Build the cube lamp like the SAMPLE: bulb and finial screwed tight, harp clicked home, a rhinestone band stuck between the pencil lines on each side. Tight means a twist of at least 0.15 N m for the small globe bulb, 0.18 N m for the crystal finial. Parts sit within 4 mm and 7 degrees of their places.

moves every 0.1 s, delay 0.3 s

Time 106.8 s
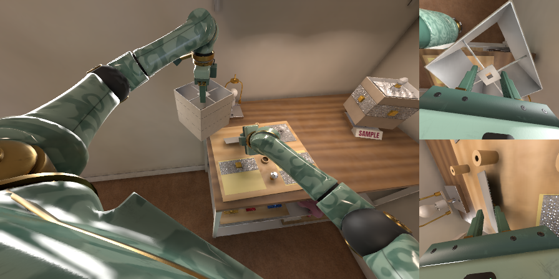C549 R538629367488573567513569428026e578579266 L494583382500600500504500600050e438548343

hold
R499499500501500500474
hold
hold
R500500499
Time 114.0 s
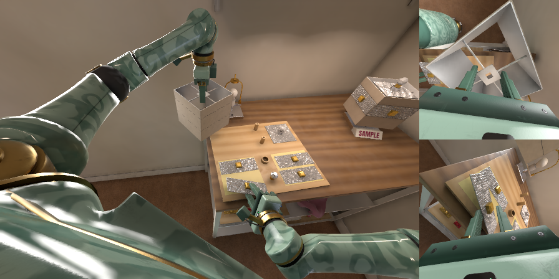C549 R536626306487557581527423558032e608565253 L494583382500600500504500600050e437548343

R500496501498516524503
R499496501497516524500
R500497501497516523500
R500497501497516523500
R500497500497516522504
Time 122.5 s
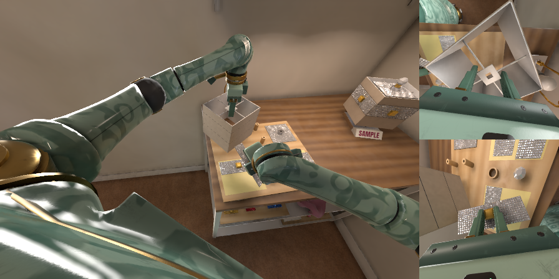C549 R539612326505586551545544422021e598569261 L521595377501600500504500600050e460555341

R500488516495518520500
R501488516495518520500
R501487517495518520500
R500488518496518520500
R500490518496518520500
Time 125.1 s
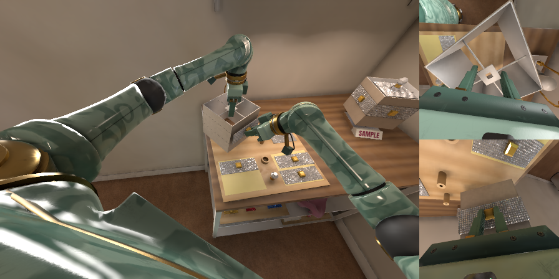C549 R538607356455576547425496434021e589575264 L521595377501600500504500600050e460555341

R497499502
R498499501
hold
hold
hold
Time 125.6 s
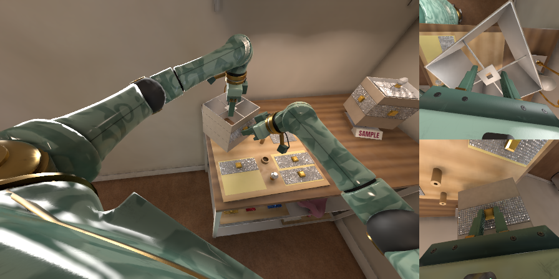C549 R536608359455576547425497434021e586574266 L521595377500600500505500600050e460555341

hold
R499499500500501500515
hold
R499499500
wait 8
R500498499
hold
R500497499
R500496499
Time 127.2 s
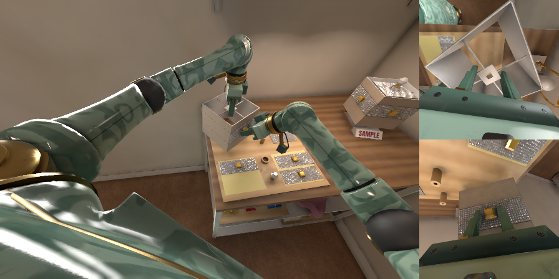C549 R536608359456576547425497434036e586574266 L521595377500600500504500600050e460555341

hold
R499498500
hold
hold
hold
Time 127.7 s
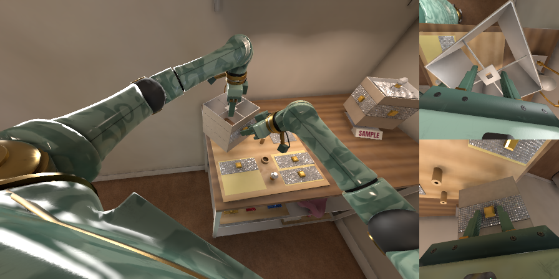C549 R536607358456576547425497434036e587574266 L521595377500600500504500600050e460555341

hold
R499502500
R499506500
R499510499
R499512499
R499512500
R499511500
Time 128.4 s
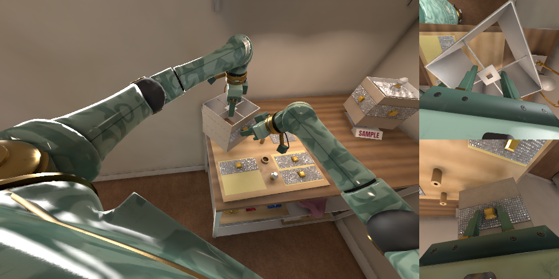C549 R536608358455576547425496434036e586574265 L521595377500600500504500600050e460555341

R499508499
R499505499
R500502500
R500501500
hold
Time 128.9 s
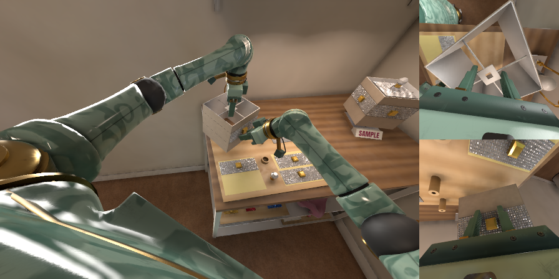C549 R536614358455576547425496434036e585577265 L521595377500600500504500600050e460555341

R499499499500500500464
hold
hold
R500500500
hold
R501499498
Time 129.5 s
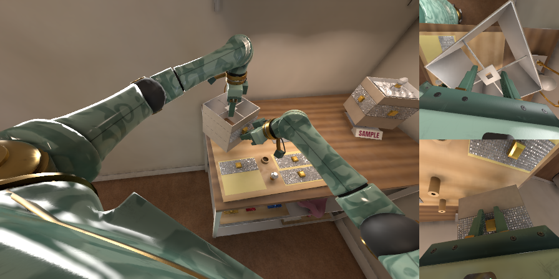C549 R536614358455576547425496434006e585577264 L521595377500600500504500600050e460555341

R502499497
R503500496
R503500496
R502500497
hold
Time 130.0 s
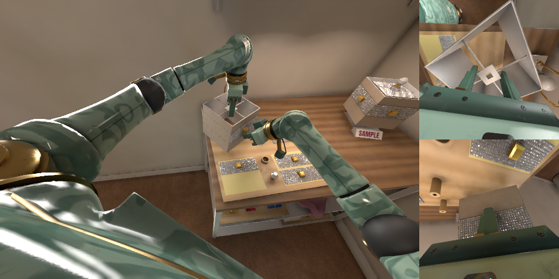C549 R536614358455576547425496434000e585577264 L521595377501600500504500600050e460555341

R500499499
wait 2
R506499493
R512498486
R515492483
R516486483500499500500
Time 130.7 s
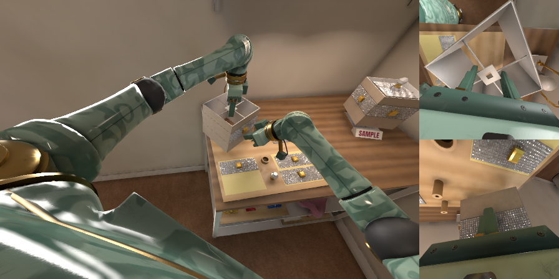C549 R537614357455576547425496434000e586578263 L521595377501600500504500600050e460555341

R517482482501497497500
R518481482503494494510
R518489485505489489507
R518500488507484485506
R517506489509481482500
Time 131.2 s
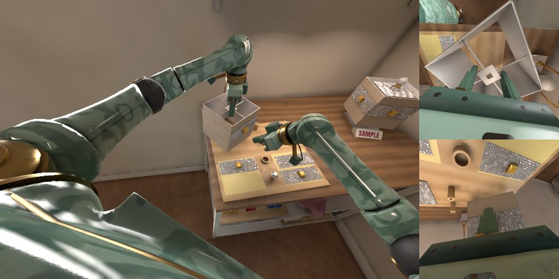C549 R545610349456577547426498433000e596578256 L521595377501600500504500600050e460555341

R517506489510481481504
R518506489509481480500
R518505489509481481504
R518504490509481481500
R518505489509482481503
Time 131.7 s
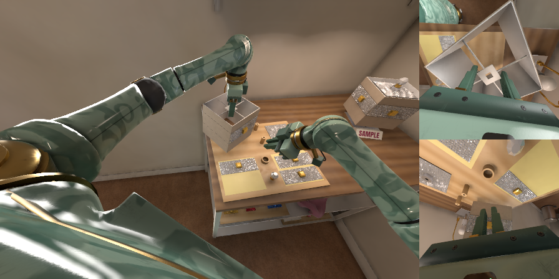C549 R555609342465581547450527417011e603575251 L521595377501600500504500600050e460555341

R518505489510482481500
R517505489510481481504
R517505490509481481500
R517504490509481481503
R518504490510481481500
